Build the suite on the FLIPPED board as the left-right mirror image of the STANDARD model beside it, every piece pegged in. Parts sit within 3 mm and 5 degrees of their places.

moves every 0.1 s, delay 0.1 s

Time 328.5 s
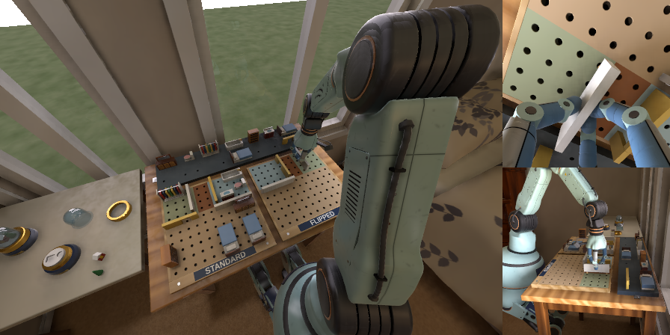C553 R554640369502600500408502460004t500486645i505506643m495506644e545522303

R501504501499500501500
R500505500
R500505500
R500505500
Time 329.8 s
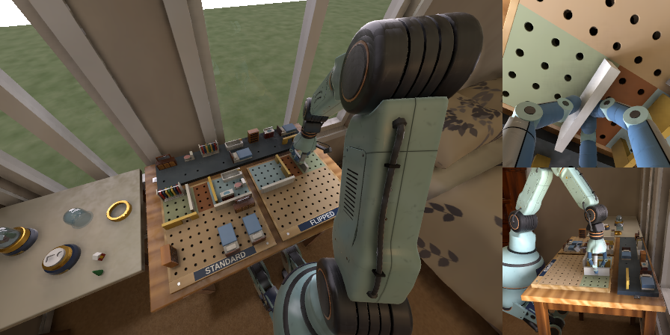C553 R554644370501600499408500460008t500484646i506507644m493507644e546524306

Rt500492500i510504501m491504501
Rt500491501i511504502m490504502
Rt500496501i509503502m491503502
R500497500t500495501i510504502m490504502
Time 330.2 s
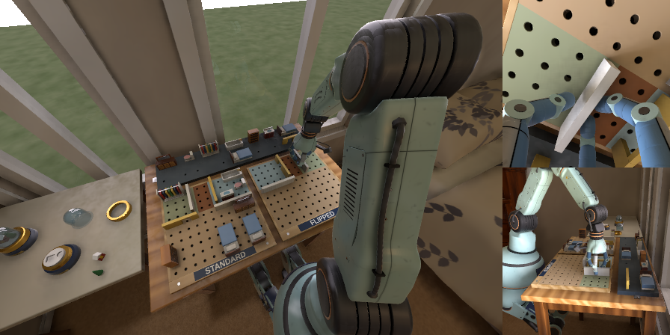C553 R554644369501600499408500460025t500476646i515511645m485511645e546524306

R499485500t500492500i512505501m488505501
R495473503500502500500
R482468514500512500500i506503500m494503500
R468470525500523500500t500498500
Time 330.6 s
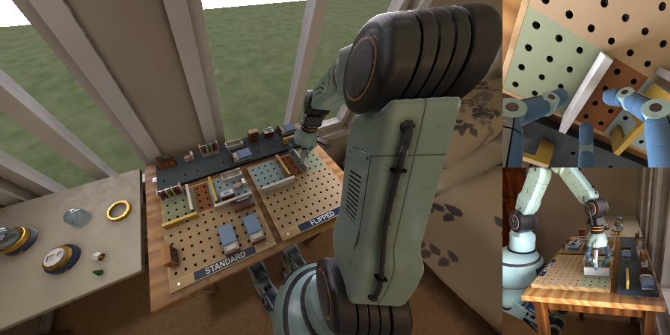C553 R552636371501600499407500463047t500468646i527515647m473515647e545522303

R457477532500533500500
R453486534500540500500
R451492536501545500500
R452494537501547501500
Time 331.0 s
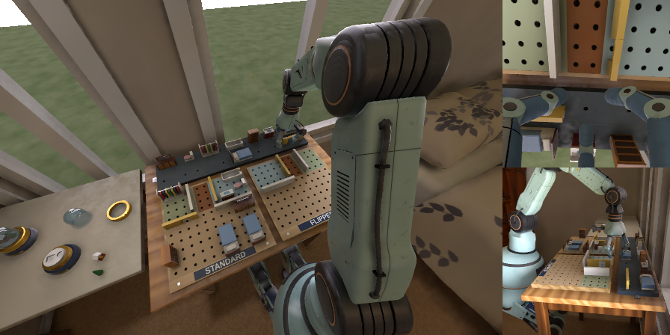C553 R534627385501600499401501515050t500467647i528516647m472516647e540525307

R452495537501548501500
R452497536501547501500
R454501534501541501500
R460504530501535501500
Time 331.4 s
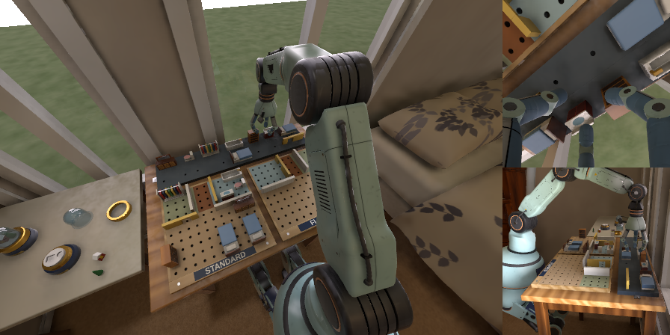C553 R513625400501600499434501575050t500467647i528516647m472516647e532537318

R473511521501524500500
R486514511501513500500
R494509504501506501500
R499503501
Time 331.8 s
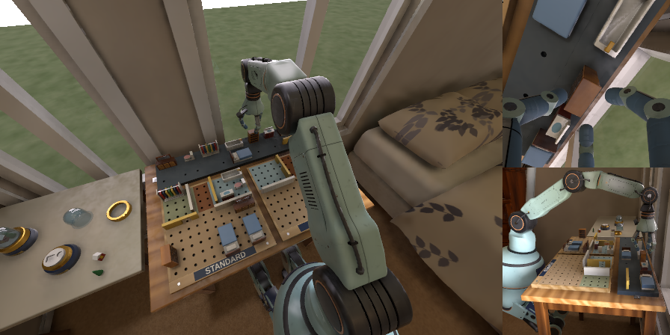C553 R502630408501600499460501592050t500467647i528516647m472516647e526550326

hold
hold
R500506501t500505500i496498500m504497500
R500513501
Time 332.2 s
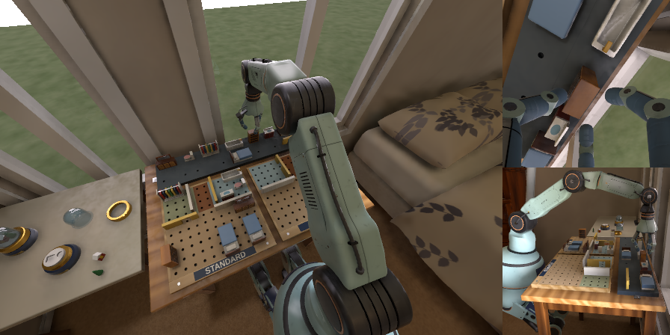C553 R502631408500600500460500592048t500468647i528516647m472516647e526550327

R500514500t500505500i496497500m504497500
R500511500t500505500i496497500m505498500
R500506500t500505500i496497500m505498500
Rt500505500i496498500m505498500
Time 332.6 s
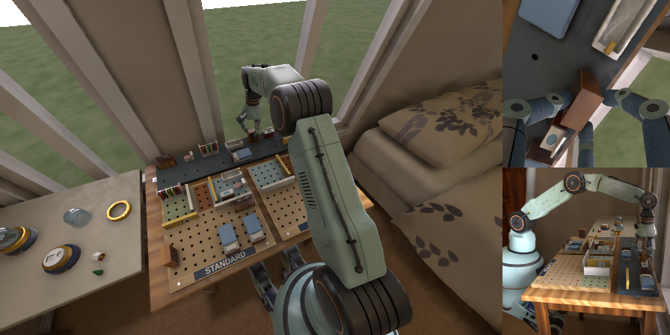C553 R502636408500600500460500592037t500474647i523513647m477513647e526552327

Rt500499500i498499500m505497500
Rt500499500i501500500m505497500
Ri501500500m505496500
Rt500506498i495497498m504497498
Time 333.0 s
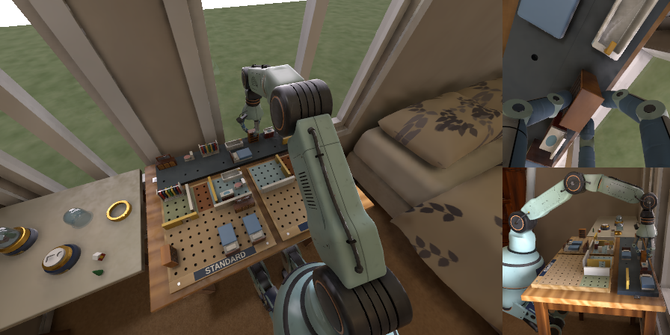C553 R502636408500600500460500592033t500473647i522513647m482511647e526552328

Rt500514495i485491493m512492493
Rt500521491i477487488m519488487
Rt500521490i481487488m519485486
Rt500523489i488487492m513485490
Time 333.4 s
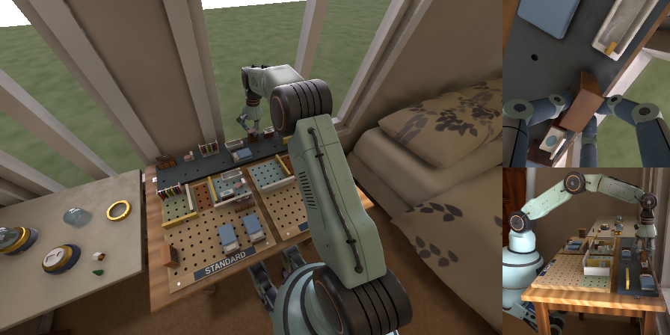C553 R502636408500600500460500592017t500475647i508510642m493510642e526552328

Rt500521491i495488496m507486494
Rt500521490i496487496m506485494
Rt500522490i497486495m505484493
R500499500
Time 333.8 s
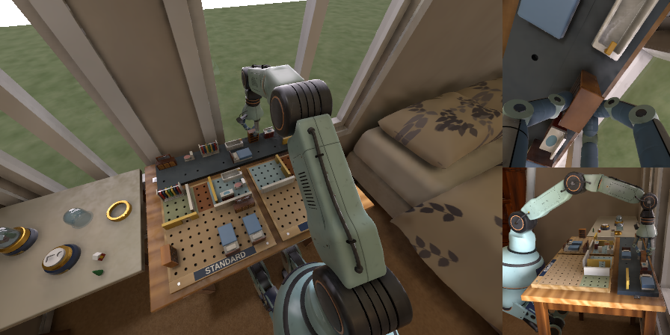C553 R502636408500600500460500592017t500475647i508509642m493509643e526552328

R500495499i497485495m504483494
R500484499
R504474497500501500500t500523489i498485496m503483494
R518472487500506500500
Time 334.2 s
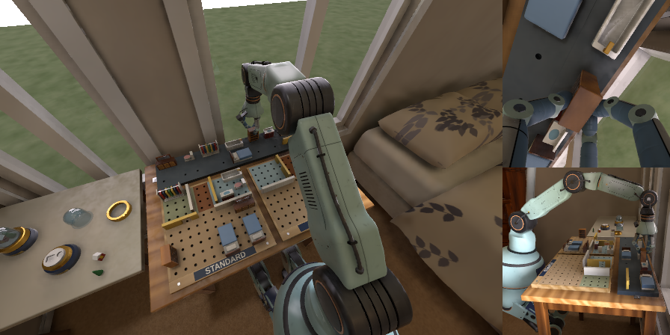C553 R502631408500600500461500592016t500474647i508508642m493508643e526551327

R533475475500512500500i500485496m502483495
R544482466499517500500
R547490464499520500500t500524488i501485496m500483495
R549495464499522500500
